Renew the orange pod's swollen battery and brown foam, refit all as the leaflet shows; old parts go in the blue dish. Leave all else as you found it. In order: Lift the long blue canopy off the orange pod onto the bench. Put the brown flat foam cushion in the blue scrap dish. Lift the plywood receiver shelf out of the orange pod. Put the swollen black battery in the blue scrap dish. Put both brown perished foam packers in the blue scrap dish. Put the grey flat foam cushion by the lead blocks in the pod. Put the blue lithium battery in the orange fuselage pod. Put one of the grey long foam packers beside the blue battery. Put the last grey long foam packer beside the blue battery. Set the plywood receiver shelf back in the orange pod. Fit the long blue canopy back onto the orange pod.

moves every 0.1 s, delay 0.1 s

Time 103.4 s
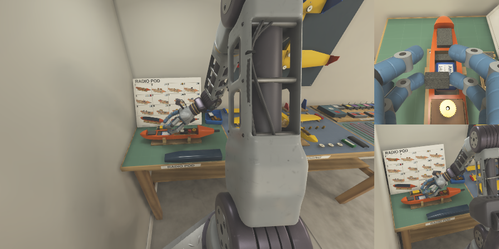C538 R472603377413549494494500600027t519478647i518522647m482522646r482478646e526494330 E470538

R505507506m500496499
hold
R500500500500500500500
Rm500496500
R500501500r500505499
R499505499500499500500
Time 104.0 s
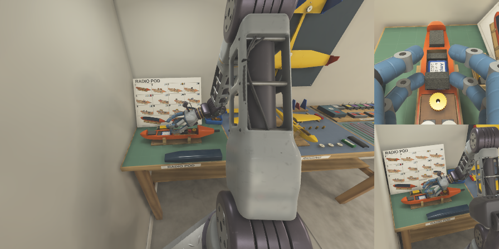C538 R473605379410542495495500600027t519478647i518522647m482522646r482478646e528497334 E470538

R499510499500498500500
R499512499m500495499
R499509500
R497506500
R495504500
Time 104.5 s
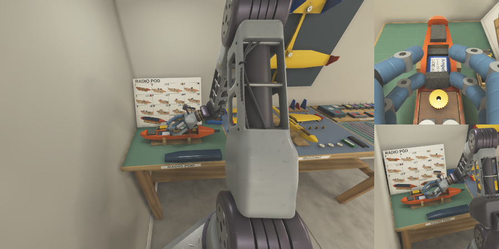C538 R472609378410542493493500600027t519478647i518522647m482522647r482478646e528500337 E470538

R494503499r500504500
R495502499
hold
hold
R502500500m500496498
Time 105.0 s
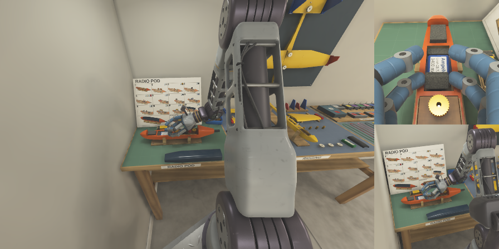C538 R470610378410542493493500600027t519478647i518522647m482522647r482478647e526501338 E470538

R504500501r500503499
R505500501
R505500501r500503498
Rm500497499
R502500500
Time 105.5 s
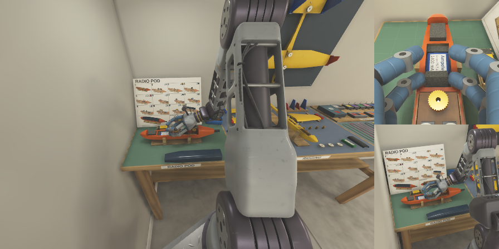C538 R472610379410542493493500600027t519478647i518522647m482521646r482478647e528501338 E470538

Rr500504499
hold
Rm500498500
Rt500496500i500504500m500502500r500500499
Rt500493500i500507500m500506500r500495500
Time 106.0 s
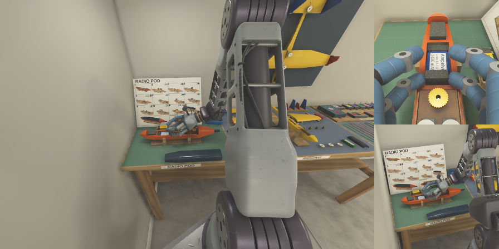C538 R472610379410542493493500600027t519478647i518522647m482521646r482478646e528501338 E470538

Rt500491500i500509500m500510500r500491500
Rr500491500
Rr500494500
Rm500502500
hold
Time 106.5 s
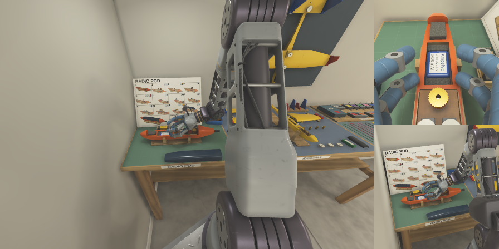C538 R472610379410542493493500600047t519468647i518531647m482532646r482468646e528501338 E470538

hold
R499489502500497498500
R497479504501493495500t500498500i500502500m500502501r500498501
R492476510503482487500t500495500i500506500m500505501r500495501
R488482516506472480500t500492500i500509500m500508500r500492500
R485488520509466476500t500490500i500511500m500510500r500490500
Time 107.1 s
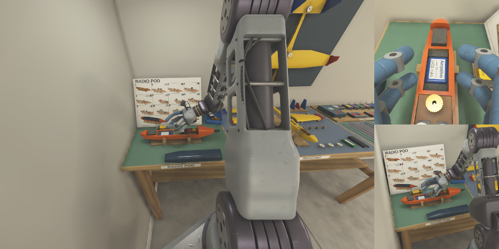C538 R471604380414549484482500598051t519466647i518533647m482534647r482466647e525497334 E470538

R485492520512465476500t500489500i500511500m500511500r500489500
R485496519515465478500i500508500m500509500r500491500
R485496519517465480500
R485499518519464482500
R484502517522464485500
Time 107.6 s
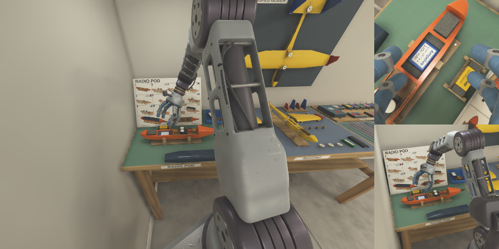C538 R465601389459582460429499570078t519453647i518547647m482547647r482453647e509500336 E470538

R485506515524465488500
R486511515525465491500
R487522515525466494500
R488532514523468497500
R493536509516478499500
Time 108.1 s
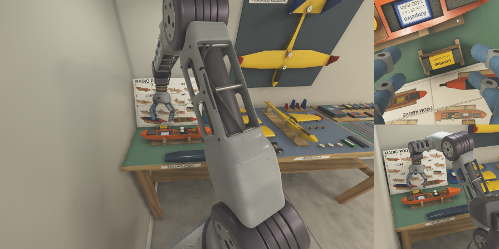C538 R459606398496599485401499515079t519453647i518547647m482548647r482452647e496500332 E470538

R497532504509489500500
R500521501
hold
hold
hold
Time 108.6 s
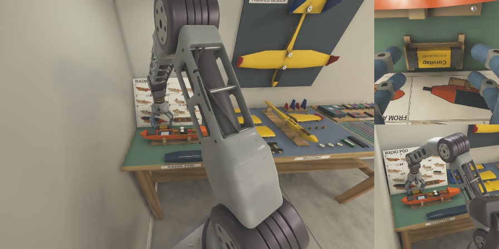C538 R458618401499600500400499494079t519453647i518547647m482548647r482452647e493502332 E470538

hold
R502506500
R503512500500501500500
R503516500
R501513499
R500509499
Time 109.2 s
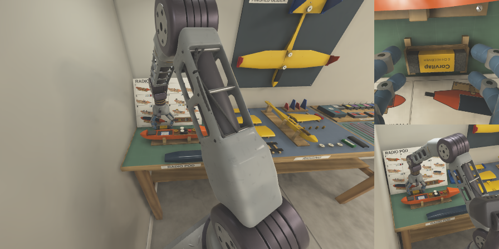C538 R458623401499600500400499495079t519453647i518547647m482548647r482452647e492504334 E470538

hold
hold
Rt500502500i500499500m500499500r500501500
Rt500505500i500496500m500496500r500505500
hold
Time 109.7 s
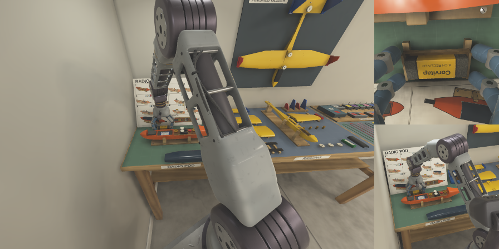C538 R458624401499600500400499495079t519452647i518548647m482548647r482452647e492504334 E470538

Rt500499500i500500499m500500499r500501500
Rt500503500i500494500m500494500r500505500
Rt500506500i500490500m500490500r500509500
Ri500491500m500491500
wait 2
R500492500
R500482499
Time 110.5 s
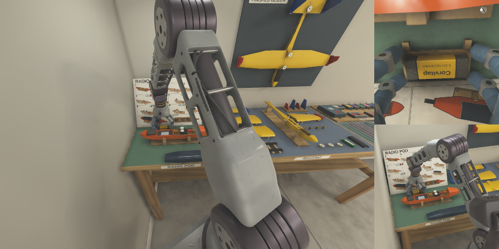C538 R458624401499600500400499495076t519454647i518546647m482546647r482454647e492504334 E470538

R503470491499500501500
R506465481498500502500
R510466466497499504500
R512475456496499504500
R512486458496499504500
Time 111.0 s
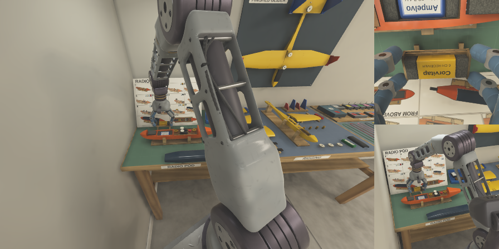C538 R460611394496600498400496495076t519454647i518546647m482547647r482454647e497495325 E470538

R509495470496499503500
R505500484
hold
hold
hold
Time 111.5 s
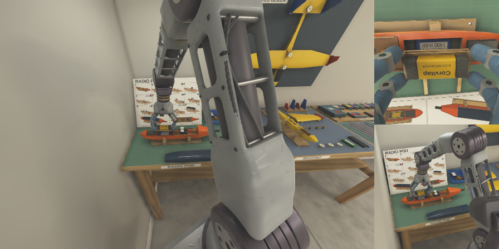C538 R464607380492599493401491494076t519454647i518546647m482546647r482454647e502489316 E470538

R500502497
R501505494
R501507493500501500500
R501508495
R501508497
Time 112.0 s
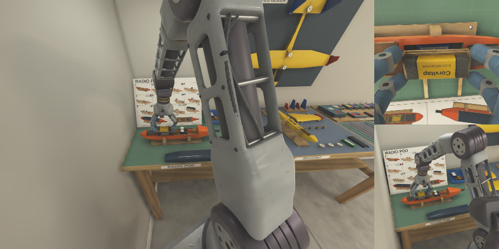C538 R464609378492599493401491494076t519454647i518546647m482546647r482454647e502488316 E470538

R501507499
R500505500
R500503501
R501502501
R502501501501500500500
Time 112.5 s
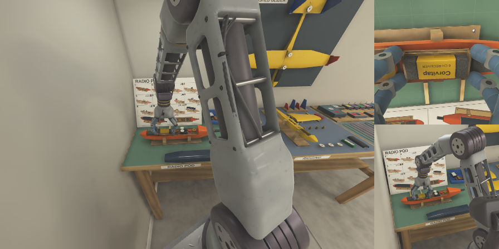C538 R464612378492599493401491495076t519454647i518546647m482546647r482454647e501489317 E470538

R501501500503500499500
R500502500504500498500
R499502499504500498500
R499502499504500498500
R499502499502500498500
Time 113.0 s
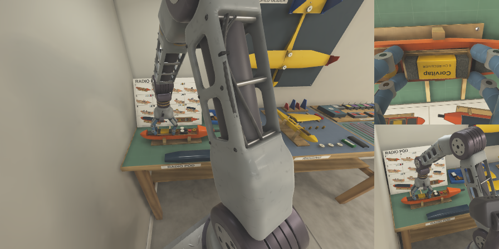C538 R465612378494600498400494494076t519455647i518546647m482547647r482454647e501489316 E470538

R500501500501500498500
R500501500
hold
hold
hold
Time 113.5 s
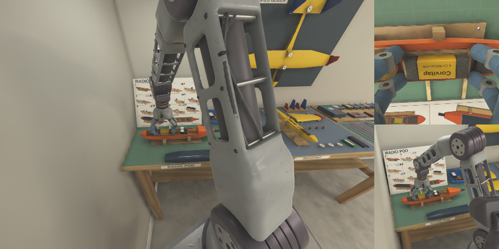C538 R465613378496600500400496494076t519455647i518546647m482547647r482454647e500488315 E470538

Rt500503500i500495500m500495500r500505500
Rt500501500i500499500m500499500r500501500
Rt500499500i500501500m500501500r500499500
hold
Rt500498500i500501500m500501500r500499500
Rt500497500m500502500r500499500
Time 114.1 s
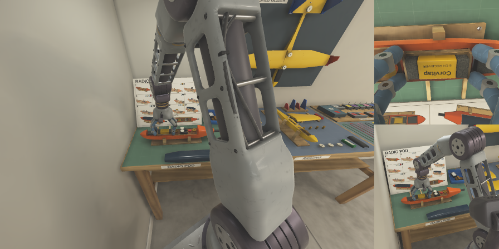C538 R465613378496600500400496494077t519455647i518548647m482548646r482453647e500488315 E470538

Rt500496500i500502500m500503500r500498500
Rt500495500i500501500
Rm500503500
Rt500494500
R500500500m500504500
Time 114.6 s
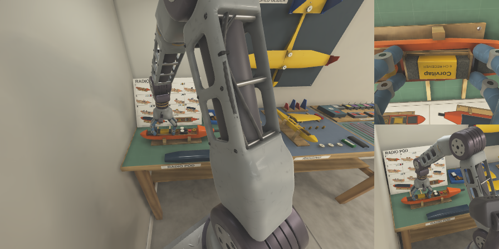C538 R465613378496600500400496494079t519454647i518550647m482549646r482451647e500488315 E470538

R500496500t500493500
R500491500t500493500
R500485501500500499500
R499484501500500498500t500501500m500499500
R498489501m500498500r500499500
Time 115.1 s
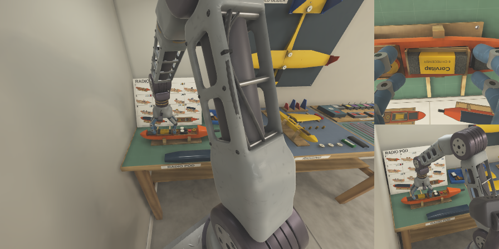C538 R465610378497600500400497494086t519448647i518550647m482552646r482451647e501487314 E470538

R499496500t500503500
hold
hold
R500500498505500500500t500502500i500497500m500497500r500502500
R500500495512501500500t500505500i500494500m500494500r500506500
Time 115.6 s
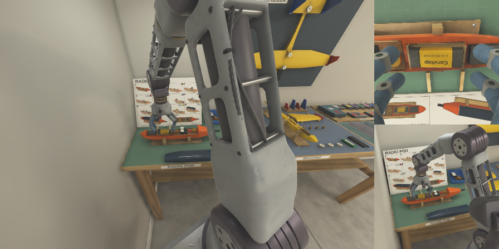C538 R464607378498600500400498494083t519451647i518550647m482550646r482451647e501487313 E470538

R500499491520501500500t500508500i500495500m500491500r500509500
R500499490525500500500t500508500i500495500m500495500r500505500
R499499490523500501500t500501500i500495500m500495500r500505500
R499501493518500501500t500499500i500495500
R500503495514500501500t500500499i500499500m500499500r500501500
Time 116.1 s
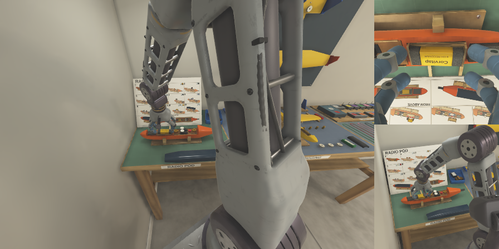C538 R464606375498595531400500495068t519459647i518543647m482542646r482458647e503481300 E470538

R499504495512500500500t500505500i500495500m500495500r500505500
R499510497507500500500t500502500i500499500m500499500r500501500
R499512499503500500500t500502500i500496500m500496500r500503500
R501509502t499500500i500501500m500501500r500499500
R500503503
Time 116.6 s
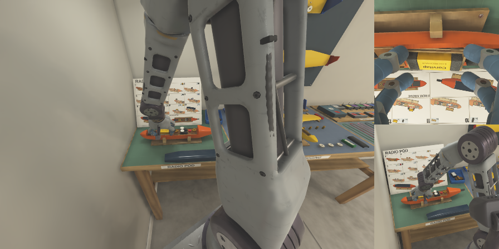C538 R464610374498589546400500494061t519461647i518538647m482538647r482462647e502481298 E470538

R500501504
R500500504
R500500504t501500500
R500500503
hold
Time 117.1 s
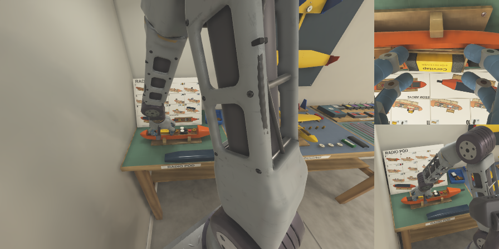C538 R464611375498589546400500495062t518461647i518539647m482539646r482461647e501482300 E470538

R500499500
R500496498
R501492497499500500500t500497500i500503500m500503500r500497500
R501488500495500500500t500494500i500506500m500506500r500493500
R500488503491500500500t500491500i500509500m500509500r500490500
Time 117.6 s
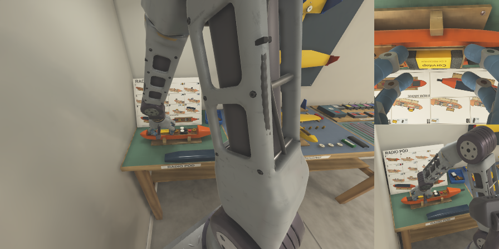C538 R464609375498589546400500495064t519460647i518540647m482540646r482461647e502481298 E470538

R500492505486500499500t500492500i500508500m500508500
R500498506482500499500
R499501507479500500500
R499502507479500500500
R499502506481499500500
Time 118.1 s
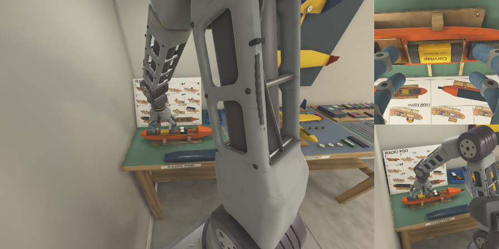C538 R464606377498597523400500495083t519450647i518549647m482549647r482451647e503482303 E470538

R499502506483499500500
R500501504489500500500
hold
hold
R500500500
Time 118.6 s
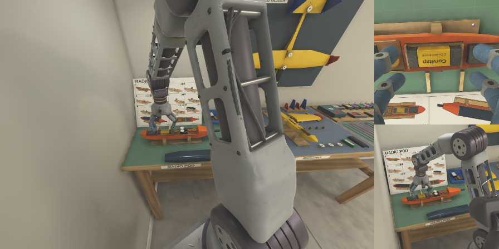C538 R464607378498600500400498495083t519450647i518549647m482549647r482451647e501487313 E470538

hold
R502498498500503500500
R507493494500509500500
R516491487500518500500t500505500i500497500m500497500r500503500
R525493480500529499500i500495500m500495500r500504500
R531496475500536499500t500503500i500497500m500497500r500502500
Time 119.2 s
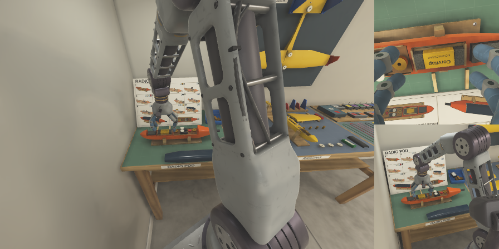C538 R467605376498600500400498507082t519451647i518549647m482549647r482452647e503485310 E470538

R534498473500540499500t500505500i500493500m500493500r500507500
R535500472500542500500t500499500i500498500m500498500r500502500
R534502472500542500500t500499500i500497500m500497500r500502500
R535503472499542500500t500499500i500501500m500501500r500499500
R535506473499542499500
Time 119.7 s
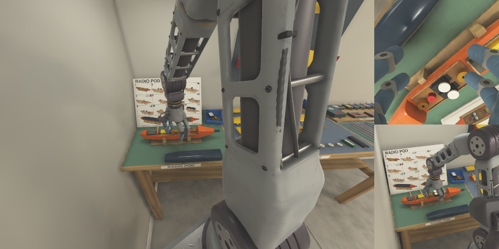C538 R483604362499600501427499569072t519455647i518543647m482543647r482457647e512479298 E470538

R535512473499541499500
R533520473500540499500
R527526477500533500500
R517528486500521500500
R508524494499509500500
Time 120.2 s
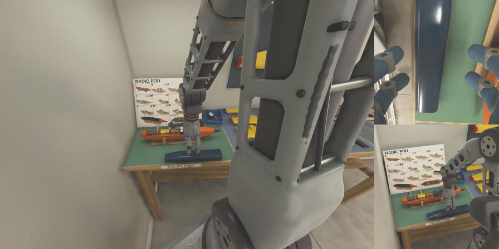C538 R499612349500600500487499599072t519455647i518544647m482544647r482456647e518477291 E470538

R502513498
hold
hold
hold
R501509501
R501518502
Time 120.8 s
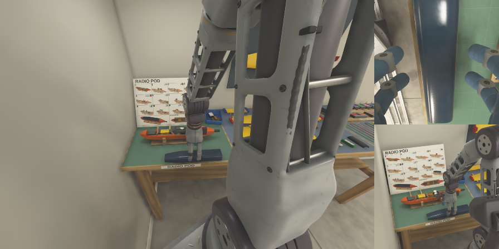C538 R501618347500600500495500600072t519455647i518544647m482544647r482456647e517478296 E470538

R501524502
R501521501
R500514501
R500505500
hold
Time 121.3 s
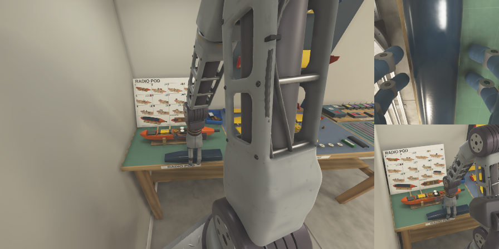C538 R502627348500600499495501600072t519455647i518544647m482544647r482456647e514481305 E470538

Rt500502500i500498500m500498500r500502500
Rt500505500i500495500m500495500r500505500
Rt500508500i500491500m500491500r500508500
Rt500510500i500489500m500489500r500510500
Rt500511500i500489500m500489500r500511500
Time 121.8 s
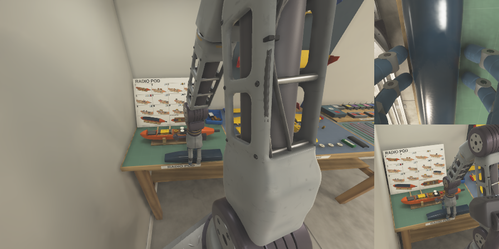C538 R502627348500600500495500600060t519462647i518537647m482537647r482462647e514481305 E470538

Rt500502500i500497500m500497500r500504500
Rt500508498i500488497m500487497r500513497
Rt500515496i500477494m500477494r500523494
Rt500519495i500473492m500472492r500527492
Rm500473492r500527492
Rm500474492
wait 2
R500490500
R499477501
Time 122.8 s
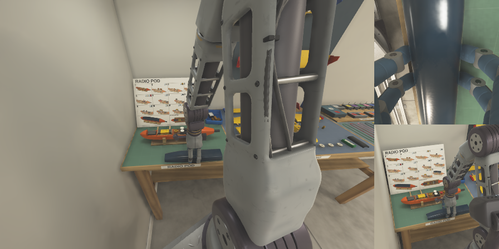C538 R502627348500600500495500600048t519467646i518532646m482532646r482467647e514481305 E470538

R497461504
R493452509
R484449518
R474456529
R466471539
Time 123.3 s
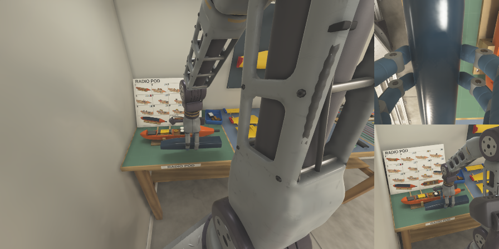C538 R497606353500600500495500600048t519467646i518532646m482532646r482467647e518477291 E470538

R461485545
R459497547500499500500
R461502544
R470507534
R480510523
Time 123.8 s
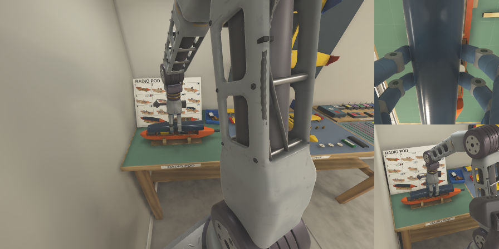C538 R478601376500600499494501600048t519467646i518532646m482532646r482467647e508483307 E470538

R491508511
hold
hold
hold
hold
R500505500501500498500
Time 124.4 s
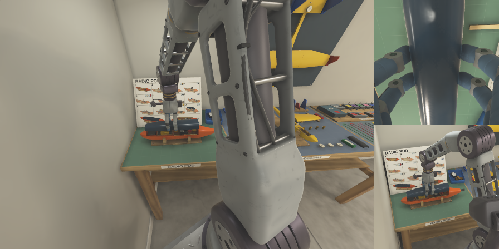C538 R475603379500600500494500600048t519467646i518532646m482532646r482467647e506485310 E470538

R501510500501500496500
R501513500501500495500
R501512500500500495500
R500510500
R499507500
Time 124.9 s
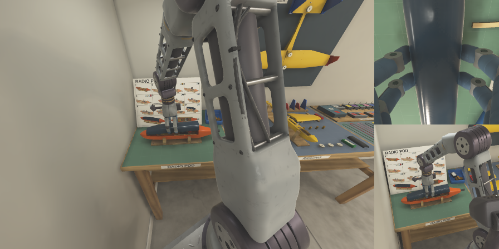C538 R476608379507600500494500600048t519467646i518532646m482532646r482467647e504486313 E470538

R497503500
R495501500
R496501500
R498502499500500501500
R499504500500500502500
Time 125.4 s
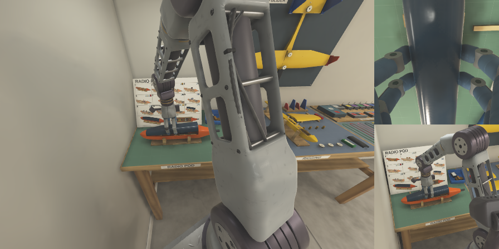C538 R475610379507600500494500600048t519467646i518532646m482532646r482468647e502487314 E470538

R499504500500500504500
R500505500500500504500
R500505500500500504500
R500505500500500503500
R500504500500500502500
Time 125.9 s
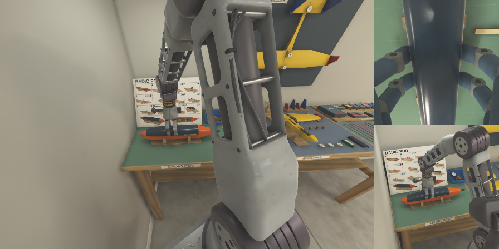C538 R475612379501600500494500600048t519467646i518532646m482532646r482468647e503487315 E470538

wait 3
R500503501
R500505501
R500506501
R499508500
hold
hold
R500510501
R500512501
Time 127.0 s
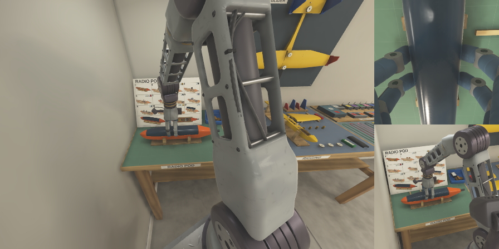C538 R475613379500600500494500600048t519467646i518531646m482532646r482467646e504488316 E470538

R500512500
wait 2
R499508500
R499506500
R499503500
R499500500
R499498500
R499496500
R499495501
hold
